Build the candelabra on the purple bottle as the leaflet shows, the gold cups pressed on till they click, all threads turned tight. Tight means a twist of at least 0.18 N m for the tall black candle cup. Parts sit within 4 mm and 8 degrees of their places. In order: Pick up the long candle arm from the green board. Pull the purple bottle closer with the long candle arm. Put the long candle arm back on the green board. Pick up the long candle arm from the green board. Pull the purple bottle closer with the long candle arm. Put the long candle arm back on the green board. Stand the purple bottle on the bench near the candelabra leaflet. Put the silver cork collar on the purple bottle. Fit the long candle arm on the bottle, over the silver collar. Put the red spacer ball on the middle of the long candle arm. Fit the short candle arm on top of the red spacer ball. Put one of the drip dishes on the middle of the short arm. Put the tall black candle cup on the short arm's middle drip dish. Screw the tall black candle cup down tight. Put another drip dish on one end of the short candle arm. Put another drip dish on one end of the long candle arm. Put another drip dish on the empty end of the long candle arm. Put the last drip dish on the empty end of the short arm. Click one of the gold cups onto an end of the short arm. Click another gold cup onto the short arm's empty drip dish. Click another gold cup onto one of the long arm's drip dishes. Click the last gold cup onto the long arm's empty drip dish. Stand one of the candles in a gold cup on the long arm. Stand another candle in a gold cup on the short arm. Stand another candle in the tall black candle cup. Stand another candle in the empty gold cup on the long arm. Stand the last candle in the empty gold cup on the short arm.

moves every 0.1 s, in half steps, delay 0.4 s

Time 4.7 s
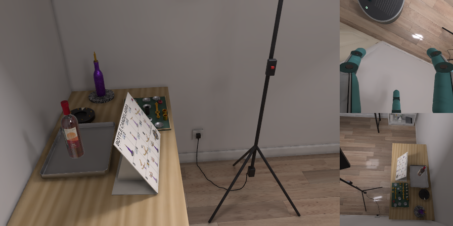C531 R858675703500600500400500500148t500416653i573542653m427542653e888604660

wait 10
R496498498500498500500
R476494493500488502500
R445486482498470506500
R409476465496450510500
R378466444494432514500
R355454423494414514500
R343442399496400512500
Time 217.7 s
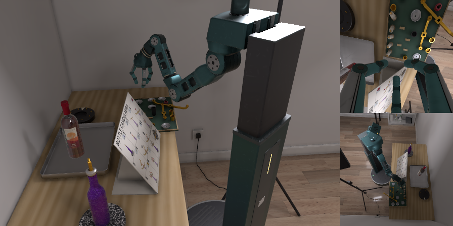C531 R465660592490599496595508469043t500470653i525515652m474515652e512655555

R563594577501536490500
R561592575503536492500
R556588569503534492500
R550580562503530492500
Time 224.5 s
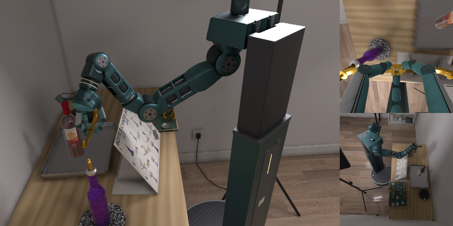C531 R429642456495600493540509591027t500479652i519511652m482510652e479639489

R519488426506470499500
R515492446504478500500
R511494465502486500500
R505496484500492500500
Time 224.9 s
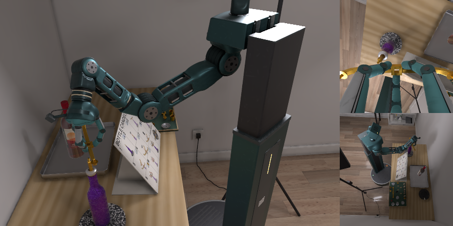C531 R434639431499600498509502600026t500479652i519511652m482510652e479629473

R502498496
R500500502498500500500
Ri488492493m512493494
Ri488492493
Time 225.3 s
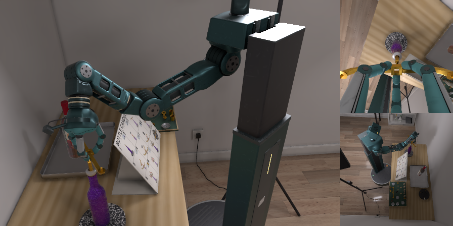C531 R437637421500600501495499600026t500479652i519511652m482510652e480621465

R500500500i488491493
R494512503500504498500i488492494
R490524503500506498500
R492534503
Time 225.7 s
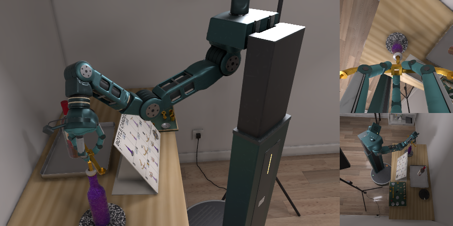C531 R437637421500600500494500600026t500479652i519511652m482510652e481621464

R498536502500502500500i488492494
R500534500i488492494
R500530500i488492494
R500530500i488492494
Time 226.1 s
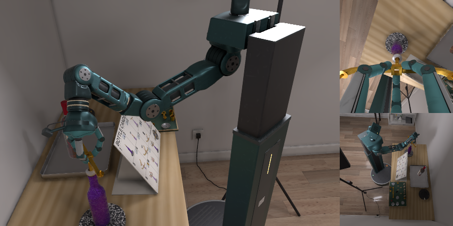C531 R436641421500600500497500600026t500479652i519511651m482510652e480622465

R500530500i488492494
R500528500i488492494
R500522500500502500500i488491494
R500512500500510500500i488491494
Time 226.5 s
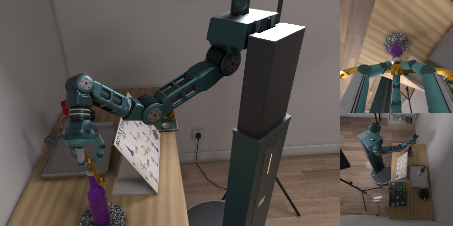C531 R436648421501600500497500600026t500479652i519511651m482510652e482627466

R500504500500518500500i488491494
R500502500500524500500i488491494
R500500500500524500500i488491494
Ri488491494
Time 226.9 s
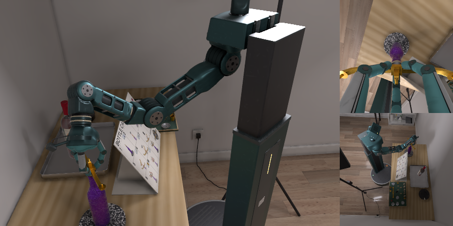C531 R436653421501600500499500600026t500479652i519511651m482510652e483631467

R500500500500506502500i488491494
Ri488491494
Ri488491494
R498500500500500500500i488491494
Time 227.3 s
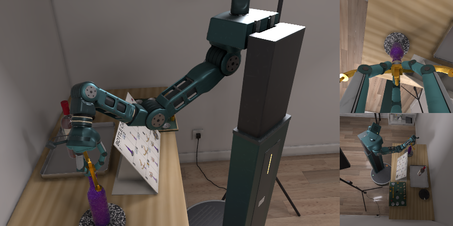C531 R436653421501600500514500599026t500479652i520511652m482510652e484633467

R498500500500490500500i488491494
R500500500500480500500i488491494
R498500500500474500500i488491494
R498500500500474500500i488491494
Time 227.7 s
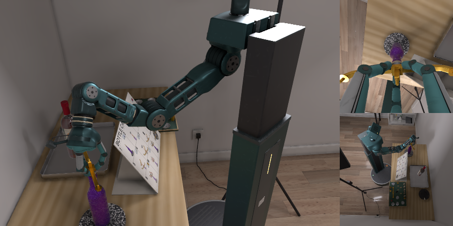C531 R436653421500600500514500599026t500479652i520511652m482510652e485633466

R500500500500484500500i488491494m512494495
Ri488491494
Ri488491494
Ri488491494
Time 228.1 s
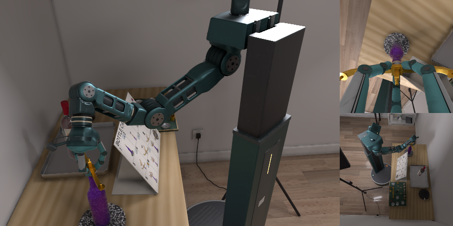C531 R436653421500600500500500600026t500479652i520511652m482510652e484632467

Ri488491494
R500500500500502500500i488491494
R500500500500504500500i488491494
R500500500500504500500i488491494
Ri488491494
Ri488491494
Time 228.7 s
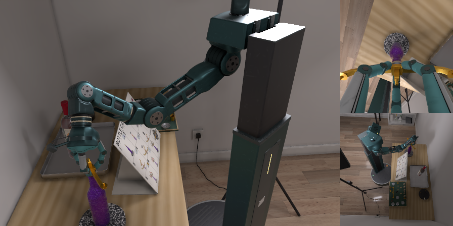C531 R436653421500600500495500600026t500479652i520511652m482510652e483631467

Ri488491494m512494495
R500502500t500508497i491493495m509495496
Rt500503499i497498499m503498499
Rt500499500i501500500m499500500
Rt500499500m499501500
Rt500498500i501501500m498501500
Rt500498500i502501500m498501500
